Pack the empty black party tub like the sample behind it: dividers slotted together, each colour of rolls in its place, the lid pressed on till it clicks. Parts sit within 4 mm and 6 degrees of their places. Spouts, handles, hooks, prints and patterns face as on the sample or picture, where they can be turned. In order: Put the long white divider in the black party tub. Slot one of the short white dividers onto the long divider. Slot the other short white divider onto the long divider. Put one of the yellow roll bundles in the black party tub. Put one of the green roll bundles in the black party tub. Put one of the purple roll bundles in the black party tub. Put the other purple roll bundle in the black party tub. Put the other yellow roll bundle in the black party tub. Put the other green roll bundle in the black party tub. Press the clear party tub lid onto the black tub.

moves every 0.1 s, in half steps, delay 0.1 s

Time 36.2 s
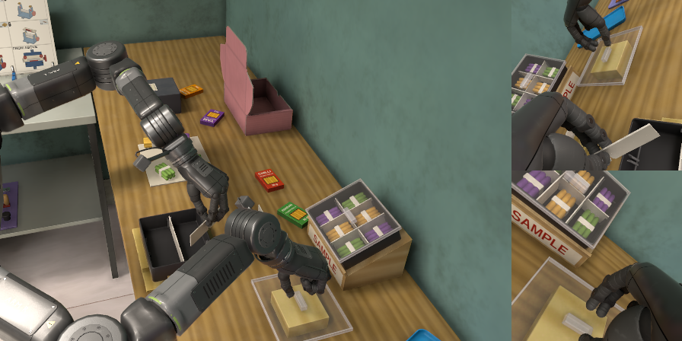C536 R530696423503600501595496532026t515526625i524567626m507567625r490540566l478539560e452659357 L481691467507600496415508552000t515460624i524449626m506447625r490458556l478458551e416641550

L473500488500536500500
L473498488500538500500
L473498488500536500500
L473498488498536501500
L473498488498538501500
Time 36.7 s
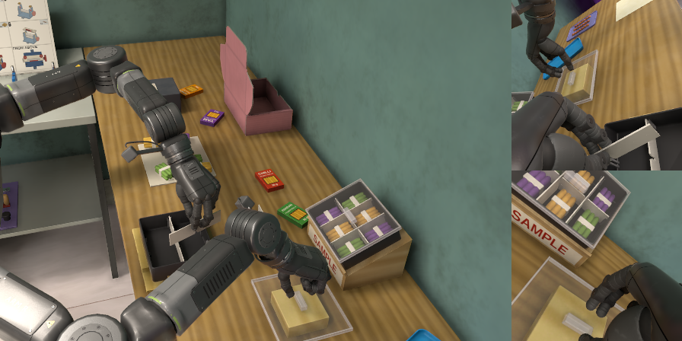C536 R530696423503600501595496532026t515526625i524567626m507567625r490540566l478539560e452659357 L474691463505600494437508577000t515460624i524449626m506447625r490458556l478458551e415646552

L473498488500538500500e504518498
L473498488499536498500e505514496
L475500489500532500500
L479510492500524500500
L482518493500514500500
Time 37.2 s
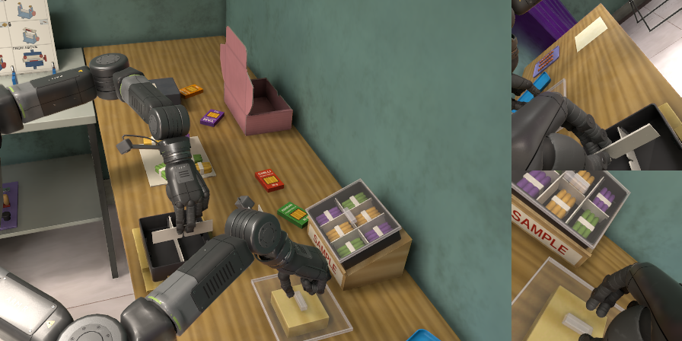C536 R530696423503600501595496532026t515526625i524567626m507567625r490540566l478539560e452659357 L468691460503600492464508593000t515460624i524449626m506447625r490458556l478458551e416651551

L488516497
hold
hold
hold
L499498503498496501500
L499500503497492499500
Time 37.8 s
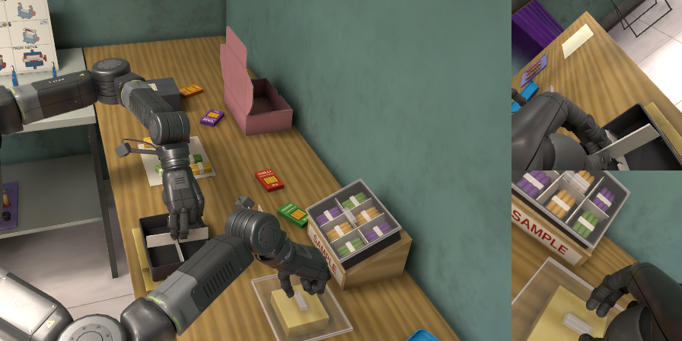C536 R530696423503600501595496532026t515526625i524567626m507567625r490540566l478539560e452659357 L466694459502600492467508594000t515460624i524449626m506447625r490458556l478458551e416652551

L497504503497490499500
L497508503497492499500
L498514501
L498520501500498500500
L498522501
